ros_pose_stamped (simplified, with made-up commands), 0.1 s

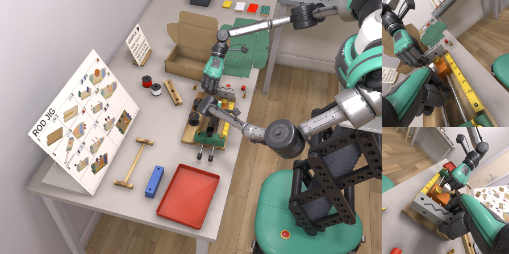R 528 -121 65, 9 11 -99, -5 99 10, 26, tips 15 26 124, 21 67 125, 5 67 125, -13 66 121, -28 64 110. L 487 40 34, 0 0 -100, -4 100 0, 0, tips 15 -39 124, 17 -50 125, 7 -44 68, -10 -42 61, -21 -40 55. Base. Camera 315 1056 1157, 17 -64 -75, -96 -27 1
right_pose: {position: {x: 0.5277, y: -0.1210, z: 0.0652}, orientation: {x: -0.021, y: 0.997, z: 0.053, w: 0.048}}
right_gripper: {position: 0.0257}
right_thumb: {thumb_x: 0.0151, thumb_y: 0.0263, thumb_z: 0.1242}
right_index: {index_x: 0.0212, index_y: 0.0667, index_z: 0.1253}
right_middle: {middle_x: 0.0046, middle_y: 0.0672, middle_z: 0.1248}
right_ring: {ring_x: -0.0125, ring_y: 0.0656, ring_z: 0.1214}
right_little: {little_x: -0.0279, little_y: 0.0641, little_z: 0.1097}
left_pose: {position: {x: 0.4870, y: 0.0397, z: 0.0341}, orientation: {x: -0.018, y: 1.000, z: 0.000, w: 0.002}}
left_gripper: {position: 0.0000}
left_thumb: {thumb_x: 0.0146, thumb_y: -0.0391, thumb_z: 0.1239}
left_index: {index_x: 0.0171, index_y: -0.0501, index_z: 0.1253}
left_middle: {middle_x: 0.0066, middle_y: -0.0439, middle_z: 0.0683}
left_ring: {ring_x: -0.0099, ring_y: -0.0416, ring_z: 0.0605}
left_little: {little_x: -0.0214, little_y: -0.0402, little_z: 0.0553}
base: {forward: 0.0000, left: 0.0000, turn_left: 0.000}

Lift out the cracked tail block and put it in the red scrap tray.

right_pose: {position: {x: 0.5285, y: -0.1210, z: 0.0731}, orientation: {x: -0.020, y: 0.997, z: 0.053, w: 0.047}}
right_gripper: {position: 0.0105}
right_thumb: {thumb_x: 0.0172, thumb_y: 0.0547, thumb_z: 0.1138}
right_index: {index_x: 0.0203, index_y: 0.0512, index_z: 0.1203}
right_middle: {middle_x: 0.0044, middle_y: 0.0601, middle_z: 0.1220}
right_ring: {ring_x: -0.0122, ring_y: 0.0617, ring_z: 0.1202}
right_little: {little_x: -0.0278, little_y: 0.0640, little_z: 0.1097}
left_pose: {position: {x: 0.4851, y: 0.0406, z: 0.0240}, orientation: {x: -0.018, y: 1.000, z: 0.000, w: 0.000}}
left_thumb: {thumb_x: 0.0157, thumb_y: -0.0440, thumb_z: 0.1229}
left_index: {index_x: 0.0178, index_y: -0.0470, index_z: 0.1243}
left_middle: {middle_x: 0.0066, middle_y: -0.0439, middle_z: 0.0689}
left_ring: {ring_x: -0.0100, ring_y: -0.0413, ring_z: 0.0607}
left_little: {little_x: -0.0212, little_y: -0.0397, little_z: 0.0557}
base: {forward: 0.0001, left: -0.0001, turn_left: 0.000}
